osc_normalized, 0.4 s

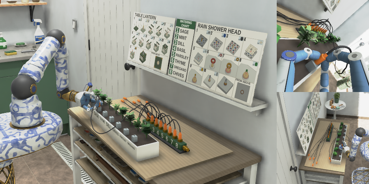R 443 24 975, 46 -89 -9, -85 -46 26, 8, tips 0 -15 134, 9 9 131, -4 7 131. Base. Camera -330 -1586 1623, 51 80 -31, 85 -53 0

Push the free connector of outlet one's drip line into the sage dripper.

[-0.003, -0.001, -0.022, 0.000, 0.000, 0.000, 1.00, 0.000, 0.000, 0.000, 0.000, 0.000, 0.000, 0.000, 0.000, 0.000, 0.000, 0.000, 0.000]
